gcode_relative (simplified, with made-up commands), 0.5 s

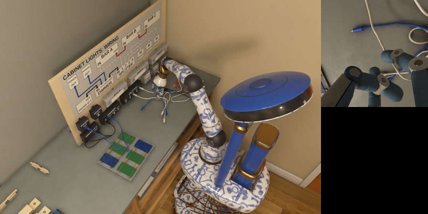R 575 -135 113, 21 32 -92, -63 -68 -38, 29, tips 0 28 103, 16 10 146, -17 10 147. Base. Camera -136 831 1360, 37 -54 -76, -83 -56 0

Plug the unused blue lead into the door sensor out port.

G91 G1 X21.2 Y19.0 Z-0.5 A4.9 B-3.4 C23.9 S28.5
